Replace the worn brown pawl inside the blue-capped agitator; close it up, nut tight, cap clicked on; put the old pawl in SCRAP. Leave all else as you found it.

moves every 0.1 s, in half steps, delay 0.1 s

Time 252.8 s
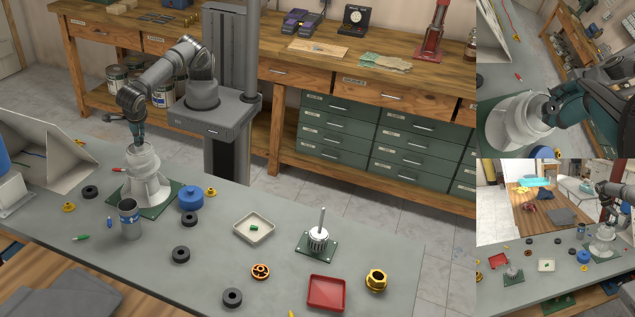C537 R427695540500600491497509600023t513522604i520558605m505558605e466640588

Rt501510498i499494499m500496499
R500500500500494500500t501511497i499494498m500495498
R500500500500456500500t501513497i499493499m500494498
R497498499500410500500t501514496i499492498m500493498
R497498499500372500500
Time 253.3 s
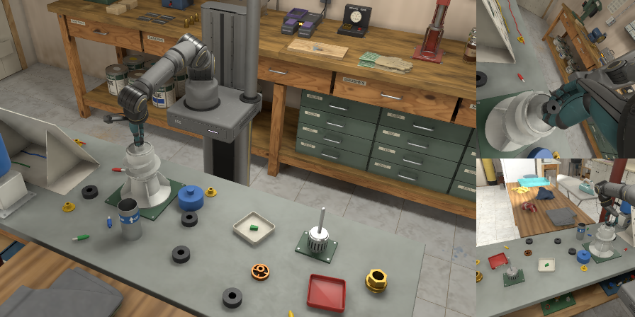C537 R427695540502600491478509597022t514523604i520558605m505558605e468638589

R497498499500356500500t500516495i499490497m500492497
R497498499500350500500t501518494m500491496
R497498499500350500500t501516495i499491498m500492497
R497498499500350500500t501518494i499491498m500491497
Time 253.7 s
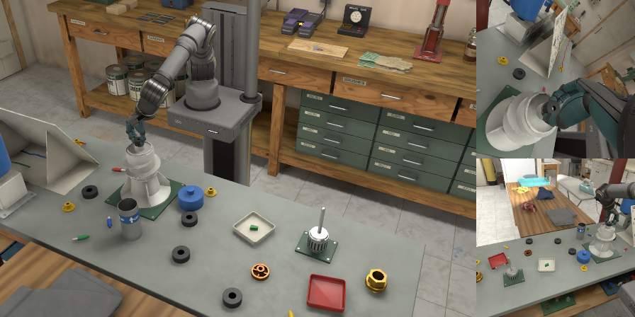C537 R427695540508600496413509549022t513523604i520557605m505558604e474625602

R497498497500350500500t501520493i498490498m499490497
R498498496498348501500
R499500498498350501500
R501500497498360501500t502521493
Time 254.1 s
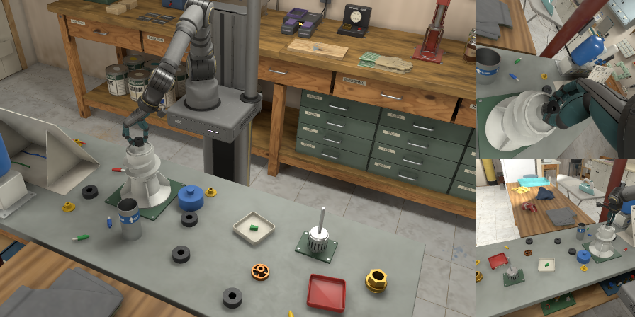C537 R427695540509600504407510465021t513523604i520557605m504557605e471616618

R501498497498372501500
R498498496498380501500e462492535
R498498496498384501500t501519494m501492497
R498498496499386503500t500514496i500493498m501494498e450504510
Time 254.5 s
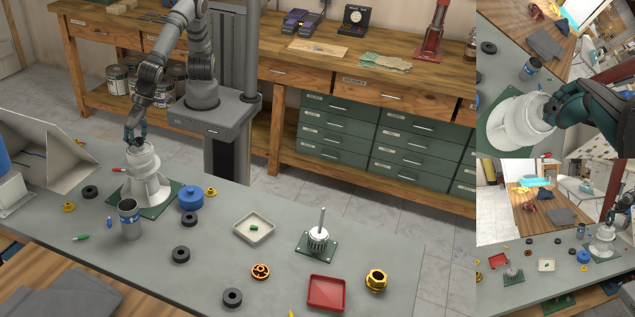C537 R427695540505600508452510413021t513523604i520557605m504557605e465614625

R498500496500382500500t500515496
R499498498500372500500t501518494i499492497m500493497
R501498497499360498500t501521493i498491498m500491497
R501498497497352499500
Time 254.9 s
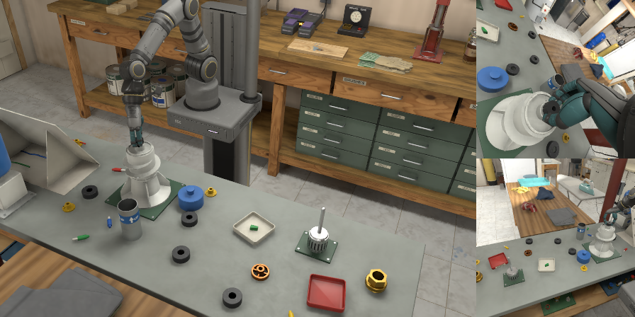C537 R427695540497599510520510402021t513522604i520556605m505557605e456616623

R501498497498348496500i499491498
R501498497499348498500m500492497
R502498499501348497500
R502500499500348500500
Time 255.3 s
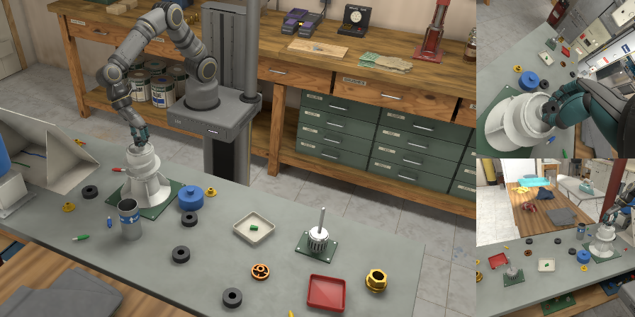C537 R427695540492600504587509451021t514522605i520556605m505556605e443625614

R500500500502348499500
R500500500502348499500
R500500500503374501500
R500500500503420501500t498521492i498491497
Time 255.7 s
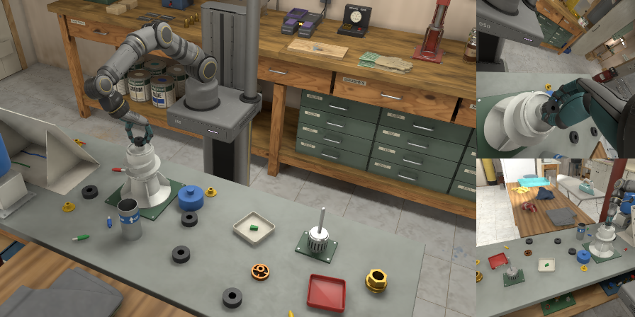C537 R427695540492600496594509532021t515523604i521556606m505556605e437637602

hold
hold
hold
hold
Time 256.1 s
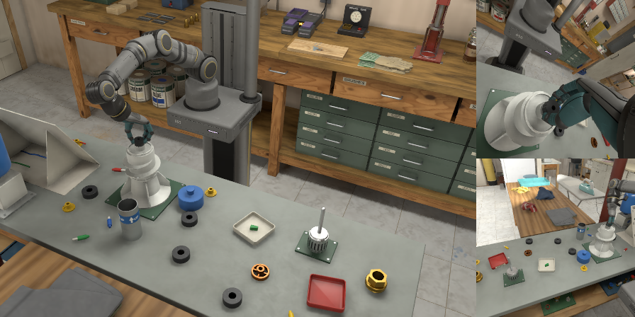C537 R427695540493600495588509546021t515523604i520557605m505557605e438640599

R502498499503502501500t497515496i499492498m500494498
R501498497503504501500t499505499i500497499m500498499
R501498497501512502500t500499500i500501500m500501500
R499500498501524502500t500499500i500501500m500501500
R499500498501562502500t500499500i499502500m500502500
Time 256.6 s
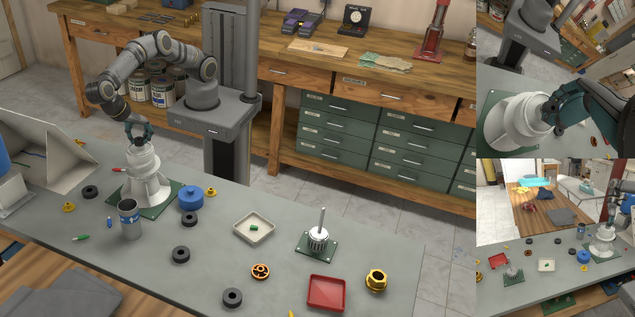C537 R427695540493600495590508543024t516521604i521559605m505558605e437639600

R500500500503600501500t499498500i499502500m500502500
R500500500503630501500t499494500i499505500m500505500
R498500501502644499500t498492500m500505500
R498500501500648500500
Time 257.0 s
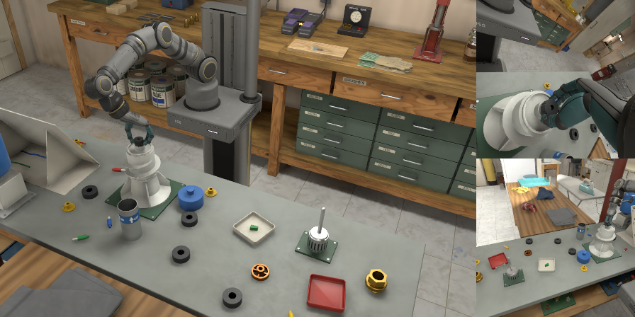C537 R427695539491600501599509490032t515517605i520563606m505562605e439630609

R497498499500648500500t498497500
R497498499500648500500t499500500
R496500500500648500500
R496500502498648501500
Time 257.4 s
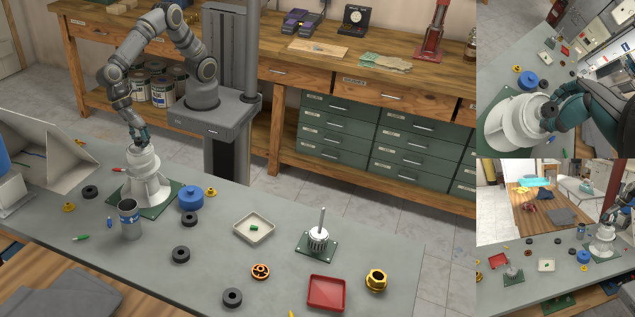C537 R427695539495600508557510419039t513513605i520565606m505564605e450619620

R496500502498646501500
R496498500496636502500
R497496497496626502500e558488511
R498496496496618502500
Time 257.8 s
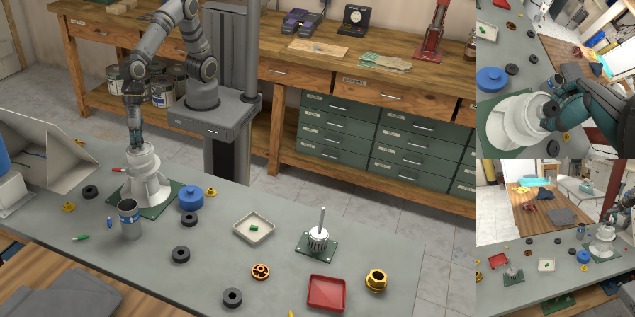C537 R427695540502599510480510403038t513514605i520565606m505564605e462614626

R498496496498616501500e549500482
R497498499498618501500
R495498498499626503500
R494498500502638504500
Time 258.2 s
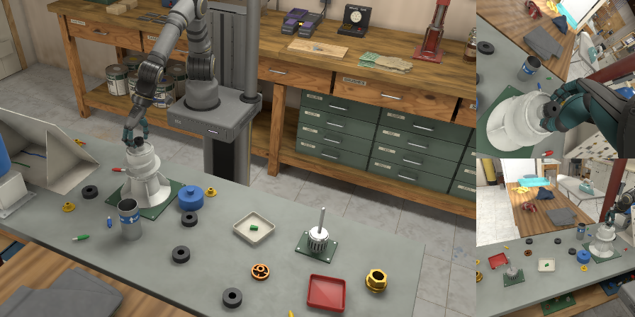C537 R427695540508599506424510436038t513514605i520565606m505564605e468615622

R494498500502646504500
R496498502502648504500e536546405
R500498500501648502500
R503498501501648502500
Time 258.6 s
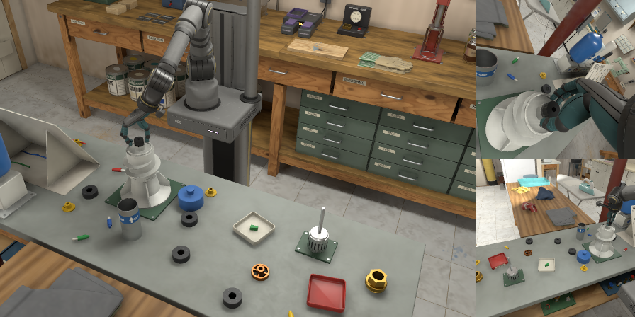C537 R426695540509600499401510512038t513514605i520565606m505564605e474621608

R503500501501648502500
R501500502501648502500
R501502502500646500500
R501500502502640499500
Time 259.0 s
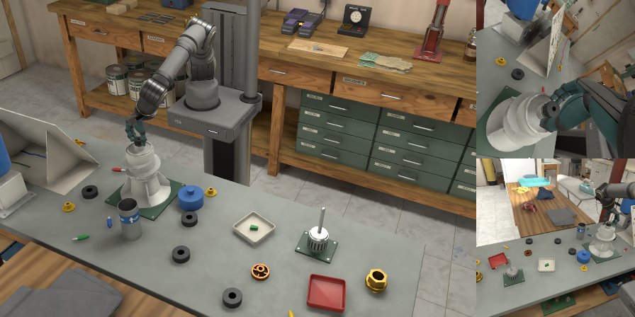C537 R427695540504600492444509582038t513514605i520565606m505564605e472634592

R501500502502604499500
hold
hold
hold
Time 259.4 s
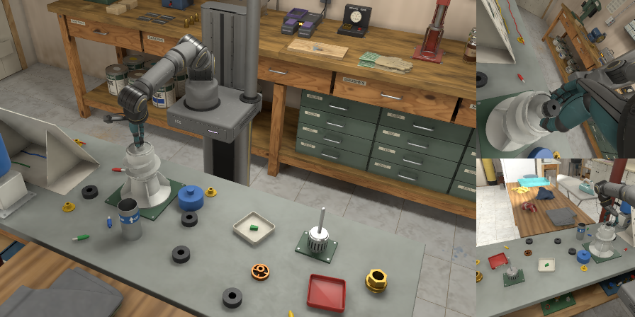C537 R427695540500600492496508600038t513514605i520565606m505564605e466641587

hold
R498500501499500498500
hold
hold
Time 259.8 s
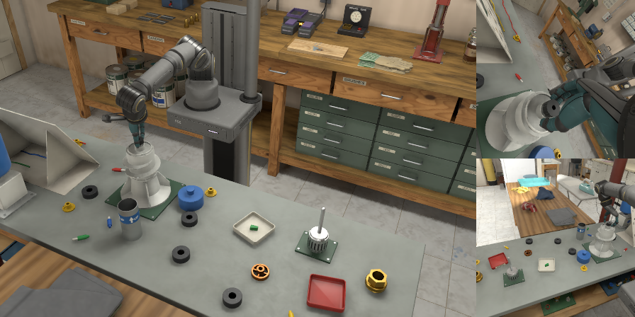C537 R427695540500600492497508600038t513514605i520565606m505564605e466641587

Rt500505500i500494500m500495500
hold
Rt500505500i500494500
Rt500505500i500494500m500495500
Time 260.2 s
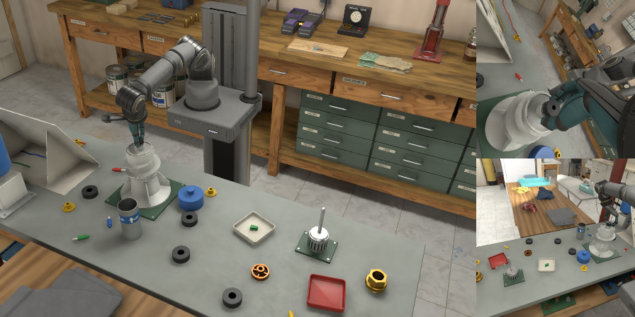C537 R427695540500600491497509600029t513518605i520560606m505560605e466641587

Rt500504500i500499500
Rt500504500m500498500
Rt500505500m500501500
Rt500507499i499493499m500496499
Rt501514496i499488497m500491497
Rt502520493i498485496m500488496
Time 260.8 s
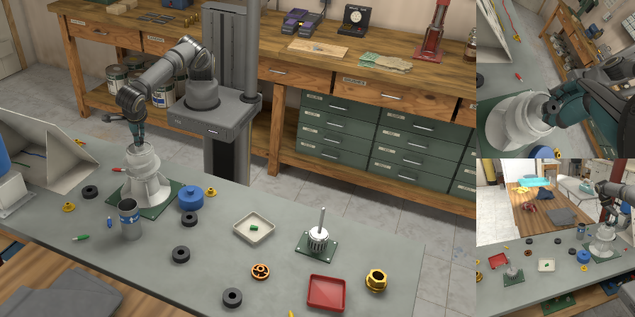C537 R427695540500600492497508600023t513523605i520558606m505558605e466641587

R497498499500478500500
R497498499498434501500t502521493i498485496m500489496
R496498500498390501500
R496498500498362501500
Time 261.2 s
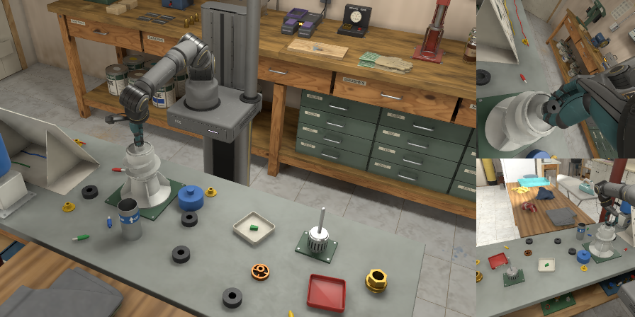C537 R427695540503600491469509595021t512523605i521557606m505557605e470637590

R495498498500352500500
R497498497501348502500
R496498495501348502500
R498498494500346500500t505522492i498487496
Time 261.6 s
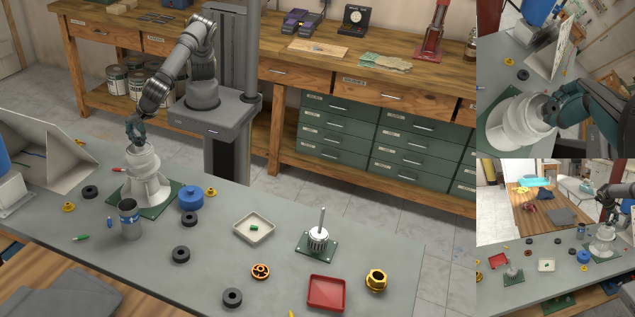C537 R427695540508600496409509540021t511522605i521556606m505556605e475624604

R498498494500346500500
R498498496500346500500
R500498496498352501500
R500498496498364501500
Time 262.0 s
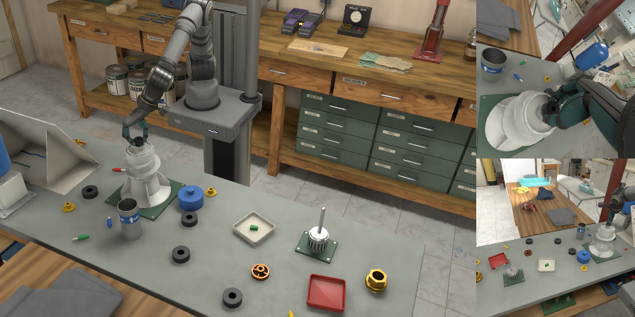C537 R427695540509600505410510457021t512522605i521555606m505555605e470616619

R500498496498374501500e463488546
R500498496498382501500
R500498496498386501500e455500516
R501498497498386501500
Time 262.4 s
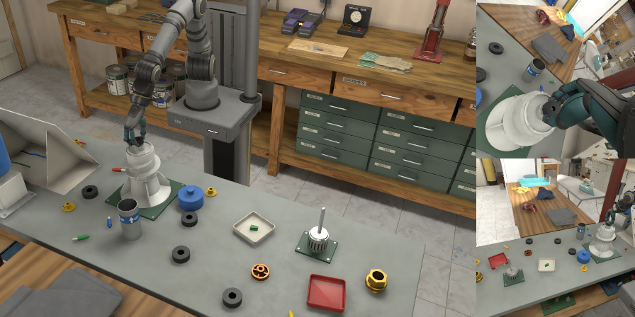C537 R427695540504600509459510409021t513521605i521555606m505555605e464614625

R501498497498376501500e438512491
R503498497497366499500
R501498497497356499500
R501498497497352499500
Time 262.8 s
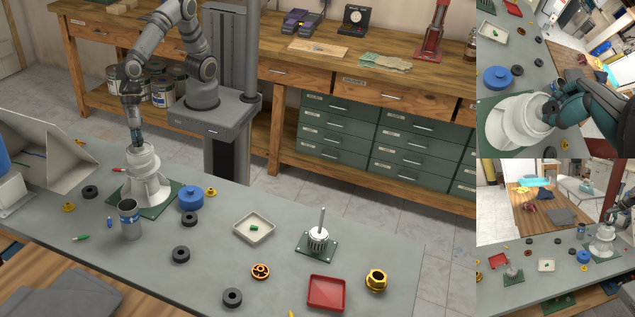C537 R427695540497600509530510405021t513521605i521555606m505555605e454617623

R502498499497348499500
R502498499499348498500i498488496m500493497
R501498502500348500500
R501498502500350500500
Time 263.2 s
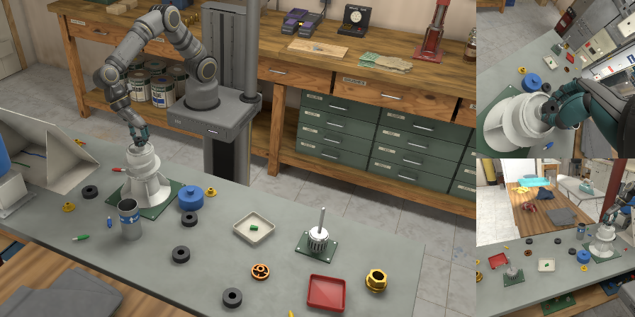C537 R427695540492600503592508461021t515521605i521556606m506554605e441627613

R501498502501350502500
R499498503501358502500
R498498501503396501500
R498498501
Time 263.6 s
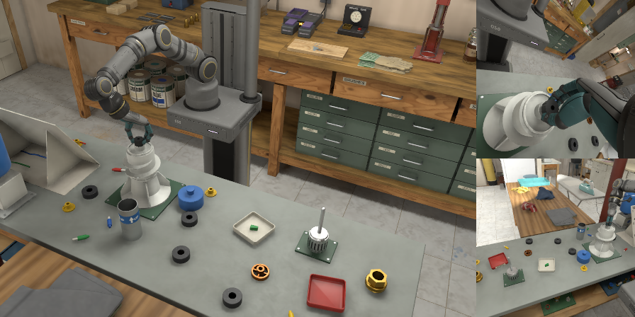C537 R427695540493600496592508538021t516522604i521557606m506555605e437639601

hold
R498498501502494504500
Rt499522492m499492497
hold
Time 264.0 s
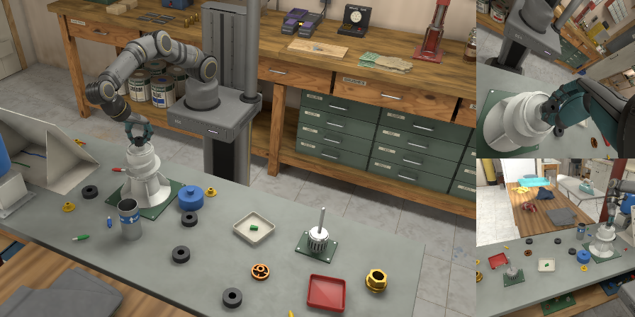C537 R427695540493600496588508546021t515522604i521557606m505555605e437640599

Rt500511497i498493498m500496499
R500498500500502500500t501500500i500499500m501500500
R500498500500508500500t501499500i500501500m501501500
R498498501500516500500t501498500i500501500m500501500
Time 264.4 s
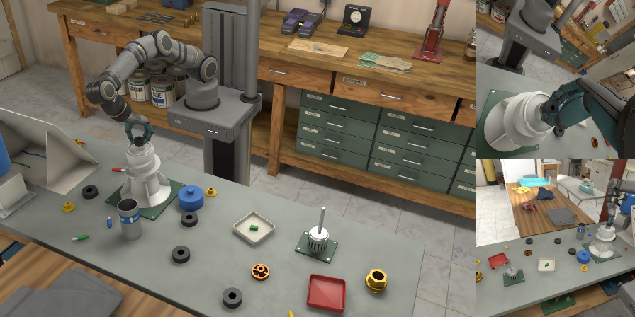C537 R427695540493600496589508545024t515521605i521558606m506557605e437640599

R498500501500542500500t500498500i500502500m500502500
R500500500500582500500t500498500i500503500m500502500
R499500498500618500500t499493500i500507500m500507500
R499498498500638500500t498495500i499505500
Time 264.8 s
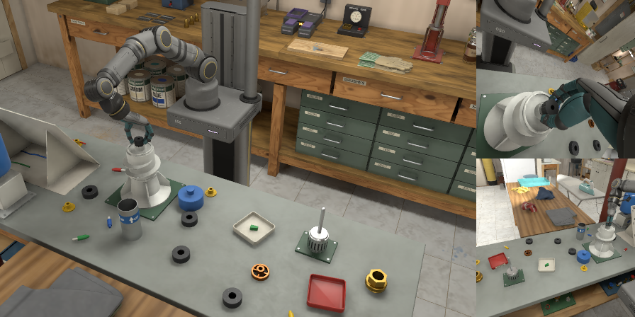C537 R427695539491600499599509509031t515518605i521562606m506560605e437634605

R497498499500646500500i499503499
R498498501500648500500
R498498501500648500500
R496500500500648500500t499500500
